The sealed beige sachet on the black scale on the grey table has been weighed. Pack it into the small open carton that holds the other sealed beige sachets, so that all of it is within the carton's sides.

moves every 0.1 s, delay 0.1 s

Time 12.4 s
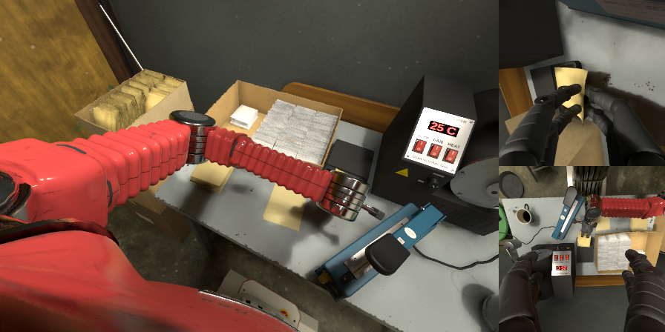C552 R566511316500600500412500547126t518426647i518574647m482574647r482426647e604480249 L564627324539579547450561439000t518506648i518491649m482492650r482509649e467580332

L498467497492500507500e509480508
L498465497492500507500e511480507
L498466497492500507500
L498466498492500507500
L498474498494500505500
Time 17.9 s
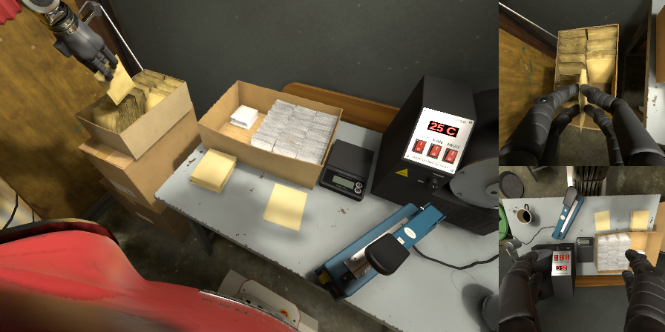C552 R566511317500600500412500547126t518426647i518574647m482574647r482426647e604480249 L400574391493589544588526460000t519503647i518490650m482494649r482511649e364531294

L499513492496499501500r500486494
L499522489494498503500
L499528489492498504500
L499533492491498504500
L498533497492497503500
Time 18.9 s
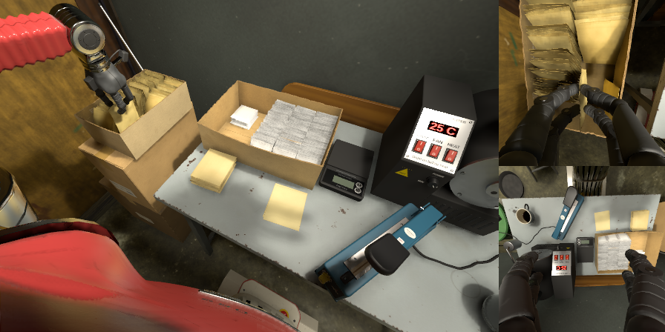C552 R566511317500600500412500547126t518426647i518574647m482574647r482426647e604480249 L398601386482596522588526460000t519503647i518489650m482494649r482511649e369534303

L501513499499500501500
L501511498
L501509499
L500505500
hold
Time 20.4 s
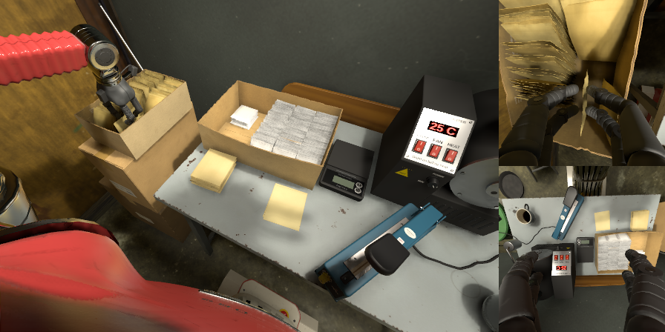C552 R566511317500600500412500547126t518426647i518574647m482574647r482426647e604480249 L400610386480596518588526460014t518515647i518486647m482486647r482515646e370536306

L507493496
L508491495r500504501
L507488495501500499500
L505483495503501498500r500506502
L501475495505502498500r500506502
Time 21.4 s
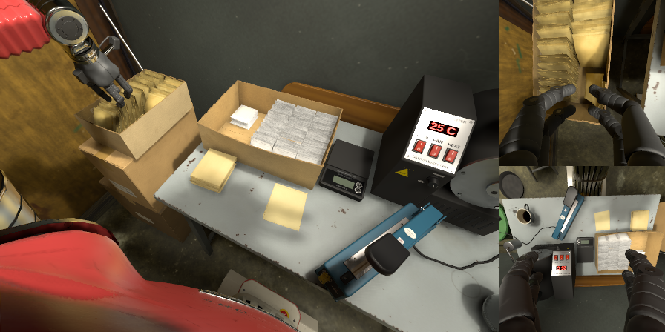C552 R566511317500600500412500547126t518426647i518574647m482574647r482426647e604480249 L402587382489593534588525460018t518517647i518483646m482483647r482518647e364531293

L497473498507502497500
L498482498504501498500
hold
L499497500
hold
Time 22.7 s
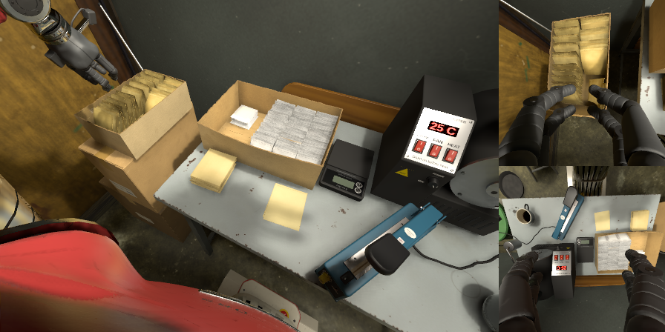C552 R566511317500600500412500547126t518426647i518574647m482574647r482426647e604480249 L401575381494590543588525460018t518517647i518483646m482483647r482517647e361529286

done
